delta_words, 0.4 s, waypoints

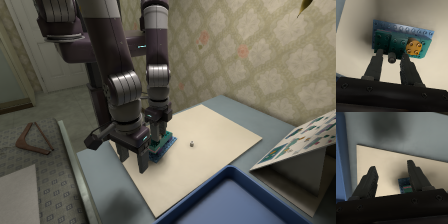R -91 359 313, 0 100 0, -85 0 53, 60. L -28 387 467, 0 100 1, 53 -1 85, 36. Base. Camera 1269, 1 53 85, 100 -1 0

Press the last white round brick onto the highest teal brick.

L right 14 up 26 away 4 B500500500
